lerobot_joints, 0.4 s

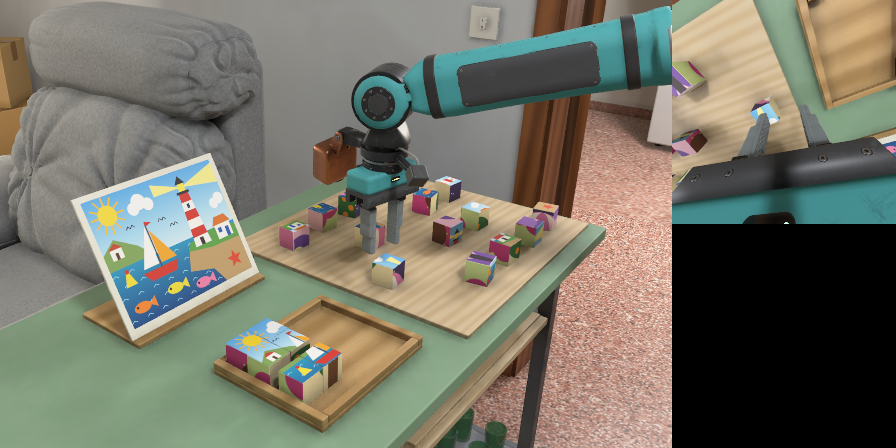R joints -19 4 101 1 75 29, 655 208 104, -1 1 -100, 17 99 1, 43. Camera 114 1014 577, 56 -72 -42, -79 -62 1
{"j1.pos": -19.1, "j2.pos": 3.9, "j3.pos": 101.2, "j4.pos": 0.5, "j5.pos": 74.9, "j6.pos": 28.6, "grip.pos": 39}

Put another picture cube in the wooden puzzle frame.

{"j1.pos": -15.4, "j2.pos": 4.0, "j3.pos": 102.8, "j4.pos": -0.2, "j5.pos": 72.9, "j6.pos": 11.1, "grip.pos": 39}
